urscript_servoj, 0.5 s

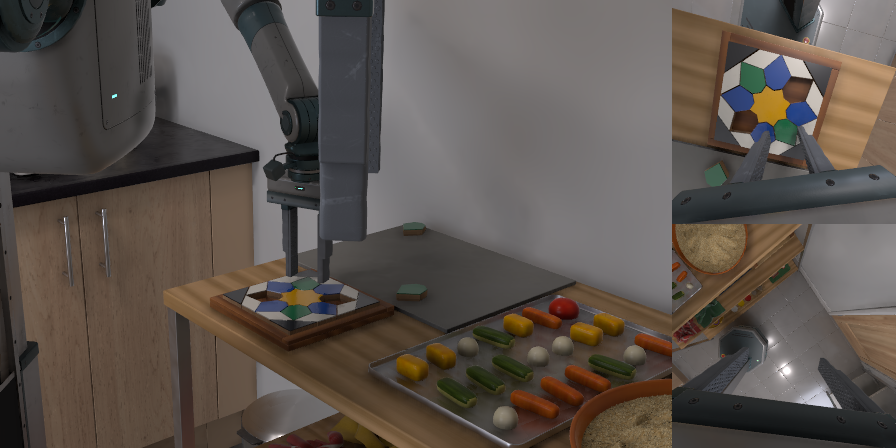R joints -2 120 8 124 118 -78 34, 404 -446 1332, 0 0 -100, 0 -100 0, 128. L joints 61 89 -116 128 48 -50 -57, 259 480 910, 0 0 -100, -92 39 0, 50. Torso joints 917. Base. Camera 445 -994 1487, -9 94 -32, 100 10 1
servoj([-0.0388, 2.0885, 0.1434, 2.1719, 2.0576, -1.3599, 0.5963]) # right
rq_move(0) # right
servoj([1.0627, 1.5506, -2.0223, 2.2356, 0.8393, -0.8769, -1.0035]) # left
rq_move(156) # left
set_torso([0.917])
set_base([0.000, 0.000, 0.0000])

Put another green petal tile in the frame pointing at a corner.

servoj([-0.0380, 2.0884, 0.1431, 2.1716, 2.0577, -1.3604, 0.5959]) # right
servoj([1.2848, 1.3327, -2.0145, 1.9410, 1.1808, -0.9392, -1.2916]) # left
rq_move(150) # left
set_base([0.000, 0.000, -0.0002])
